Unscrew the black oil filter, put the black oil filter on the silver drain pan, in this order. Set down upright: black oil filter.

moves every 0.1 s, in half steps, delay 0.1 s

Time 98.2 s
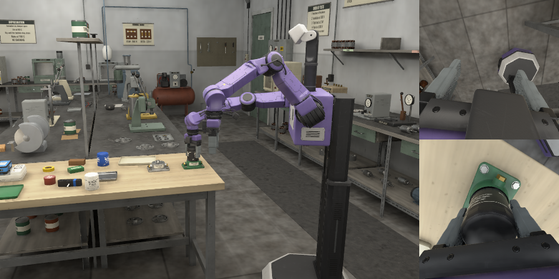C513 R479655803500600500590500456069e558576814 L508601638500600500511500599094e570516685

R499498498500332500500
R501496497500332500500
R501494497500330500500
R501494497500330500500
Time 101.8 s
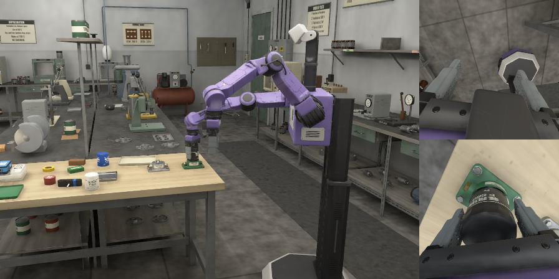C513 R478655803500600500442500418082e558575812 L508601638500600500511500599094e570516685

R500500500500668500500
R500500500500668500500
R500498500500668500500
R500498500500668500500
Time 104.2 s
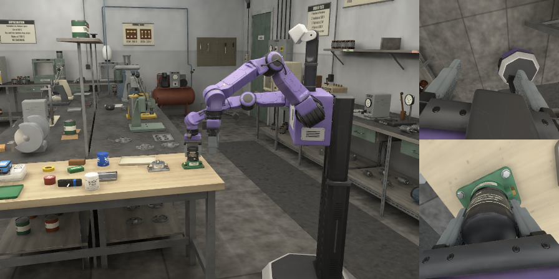C513 R479655802500600500403500477069e558574811 L508601638500600500511500599094e570516685

R500500500498332501500
R500500500498330501500
R498500501498330501500
R498500501499330498500
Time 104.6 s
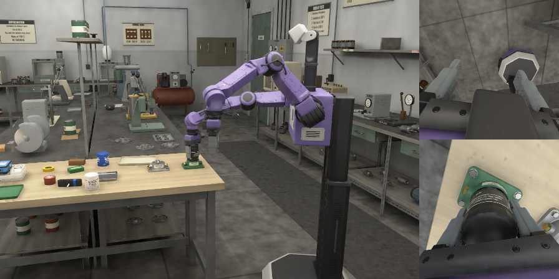C513 R479655803500600500457500410069e558574812 L508601638500600500511500599094e570516685

R499500498499332498500
R499500498499332498500
R499500498499332498500
R499500498499332498500e503512507
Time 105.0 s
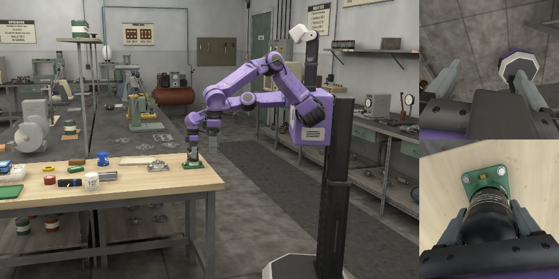C513 R479655803500600500543500410069e558575813 L508601638500600500511500599094e570516685

R499500498499330498500
R499500498499330498500
R499498498500330500500
R499498498500332500500
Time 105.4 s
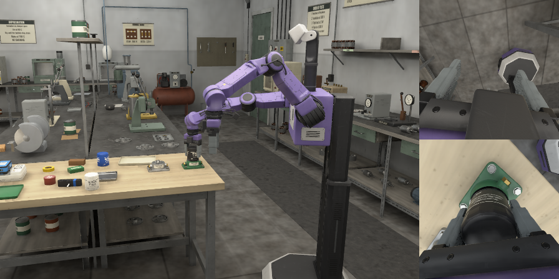C513 R478655803500600500597500477069e558577814 L508601638500600500511500599094e570516685

R499496498500332500500
R499496498500332500500
R501494497500330500500
R501492497500330500500e500510509
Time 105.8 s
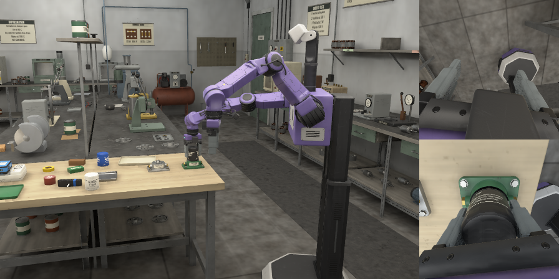C513 R478655803500600500579500561069e558577815 L508601638500600500511500599094e570516685

R501492497500330500500
R501490497500340500500
R501490497500382500500
R502490499500430500500
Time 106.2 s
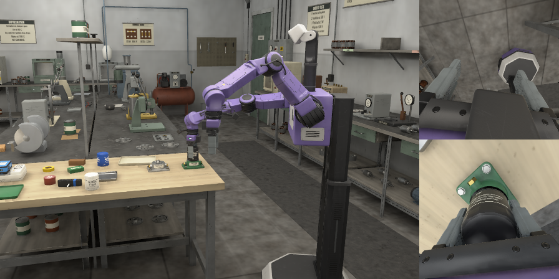C513 R478655803500600500503500600069e559578817 L507601638500600500511500599094e570516685

hold
hold
hold
hold
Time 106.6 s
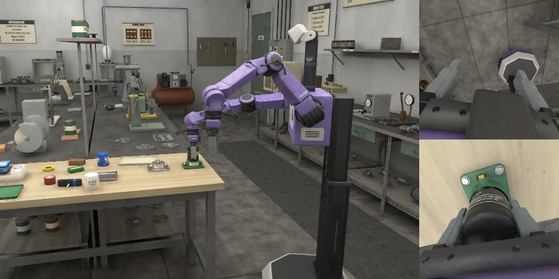C513 R478655803500600500483500599069e559578817 L507601638500600500511500599094e570516685

R500496500500500500514
R500500500500508500513
R502502499500548500500
R504508498499596498500
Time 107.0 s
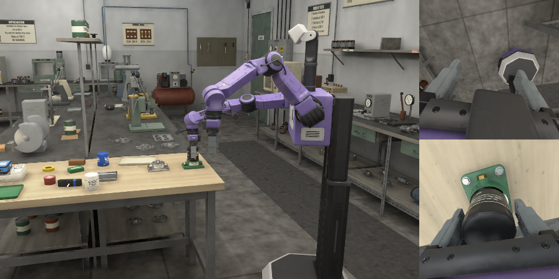C513 R478654803499600500483500599082e559578816 L508601638500600500511500599094e570516685

R500506500499638498500
R500502500500658500500
R500500500502666499500
R502498499502668499500
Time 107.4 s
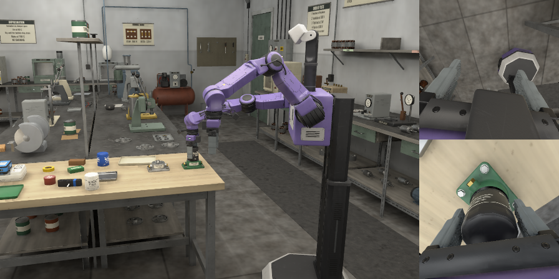C513 R478655802500600500550500586082e559578815 L508601638500600500511500599094e570516685

R502500499500668500500
R500500500500668500500e499498498
R500500500500668500500
R501500502500668500500
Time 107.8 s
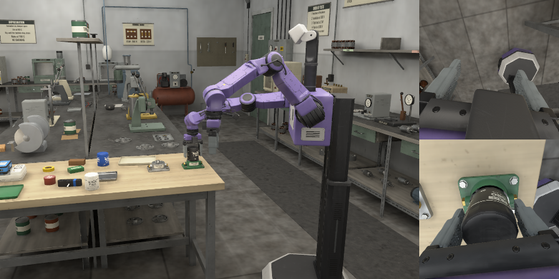C513 R478655802500600500599500516082e558577814 L508601638500600500511500599094e570516685

R501500502500668500500
R502498499500668500500
R500498500500668500500
R500500500499670498500
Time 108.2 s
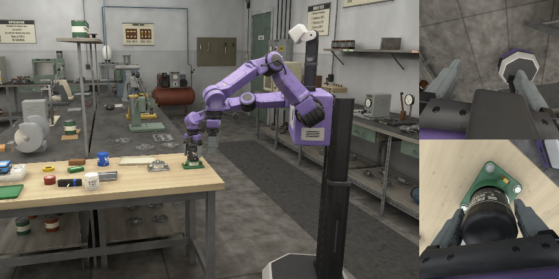C513 R478655802500600500574500433082e558575814 L508601638500600500511500599094e570516685

R500500500499670498500
R500500500500668500500
R502498499500668500500
R501498502500668500500e501492502
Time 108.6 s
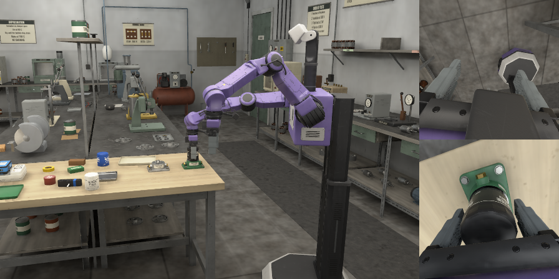C513 R478655802500600500494500400082e558575812 L508601638500600500511500599094e570516685

R500500500500668500500
R500500500500668500500
R500500500500668500500
R500500500500670500500
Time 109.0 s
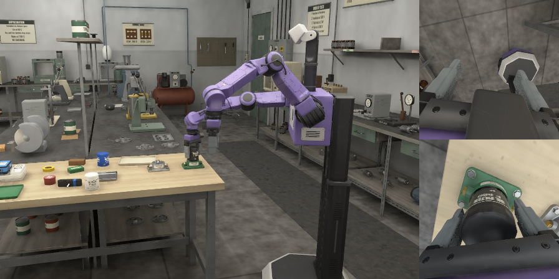C513 R478655803500600500419500442082e558574811 L508601638500600500511500599094e570516685

R500498500500670500500
R500498500500670500500
R500498500500668500500
R500500500500660500500
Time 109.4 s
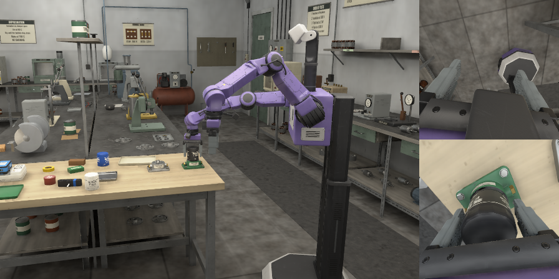C513 R478655802500600500404500527082e558573810 L508601638500600500511500599094e570516685

R500500500500618500500
R501500502500570500500
hold
R500500500
